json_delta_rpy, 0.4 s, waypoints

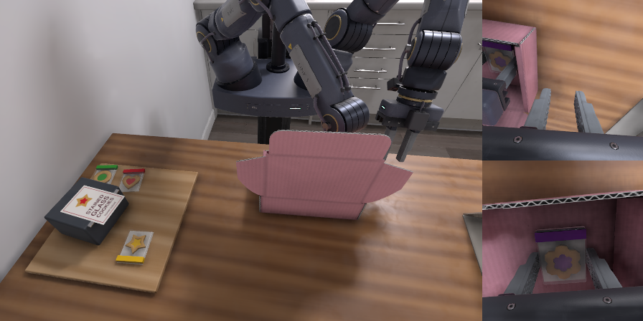R 501 120 17, 0 0 -100, 3 100 0, 58. L 473 261 116, 34 -10 -94, 0 99 -10, 30. Base. Camera 931 -27 563, -68 -10 -72, -9 99 -4

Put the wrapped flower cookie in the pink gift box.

{"right": {"position": {"x": 0.0, "y": -0.1, "z": 0.0}, "grip": 0.63}, "left": {"position": {"x": -0.1, "y": 0.1, "z": 0.0}}, "base": {"forward": -0.1, "left": 0.0, "turn_left": 0.0}}
